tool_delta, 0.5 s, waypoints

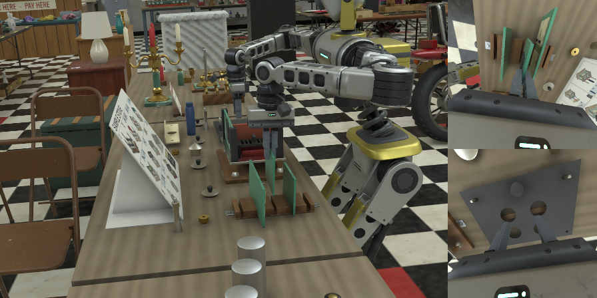R 23 516 1961, 0 100 0, -11 0 99, 52. L 91 448 1289, -4 100 0, -100 -4 -7, 5. Base. Camera 596, -2 32 95, 100 6 0

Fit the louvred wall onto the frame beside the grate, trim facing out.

R500500500 L330510404501498562495 B500500500
